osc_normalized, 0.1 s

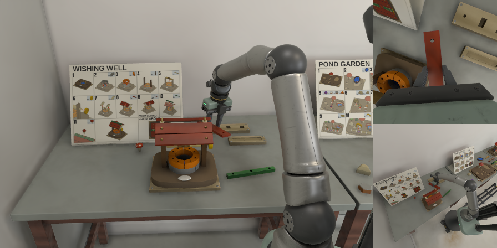R 449 -399 1030, 14 -1 -99, -59 -80 -7, 38. Camera 71 585 1611, 40 -78 -48, -89 -45 -1

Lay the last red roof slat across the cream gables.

[0.017, 0.029, 0.097, 0.042, 0.005, 0.099, 0.53]
